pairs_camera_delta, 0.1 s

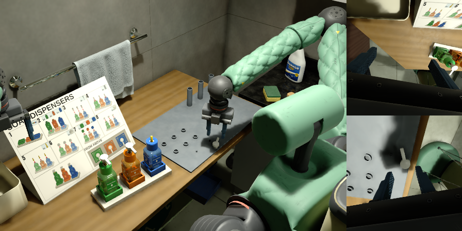R 166 70 1382, 0 81 59, 95 19 -26, 46. L -451 78 977, 1 81 59, 80 -36 49, 110. Camera 1776, -1 -81 -59

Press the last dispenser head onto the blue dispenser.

R: position x=+3 y=+16 z=+15 rotation rx=-0.1 ry=+0.5 rz=+0.2 | L: position x=-1 y=+1 z=+0
